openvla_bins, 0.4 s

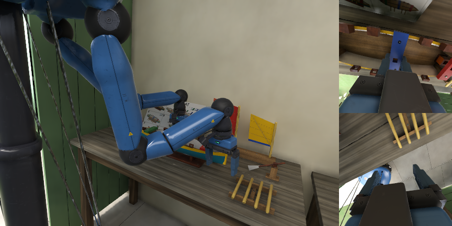R 193 198 728, 6 95 30, 69 18 -70, 94. L 44 126 1102, -7 96 26, 85 20 -49, 31. Base. Camera 529, 7 -96 -26

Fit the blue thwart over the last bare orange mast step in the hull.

128 128 128 128 128 128 255 128 132 129 130 128 127 0 128 128 128
